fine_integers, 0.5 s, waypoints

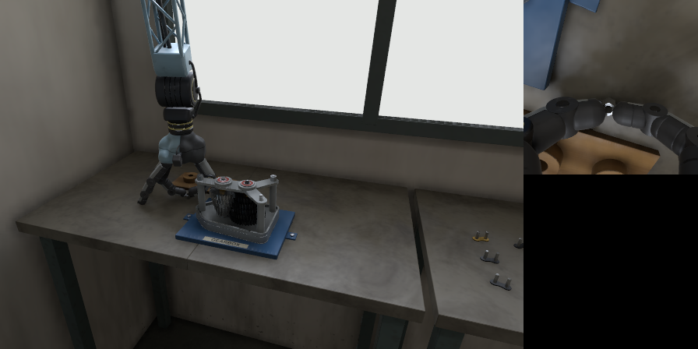R 511 459 11, 0 0 -100, -79 61 0, 6, tips 0 -17 158, 30 109 169, 0 12 160, -30 109 169. Camera 147 -300 463, 57 70 -43, 78 -63 1
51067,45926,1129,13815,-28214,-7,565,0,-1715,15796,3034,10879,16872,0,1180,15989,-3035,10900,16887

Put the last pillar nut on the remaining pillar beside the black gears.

51313,44243,5097,11224,-29308,103,38,0,-1318,15584,3034,9717,17576,0,591,15691,-3034,9927,17501
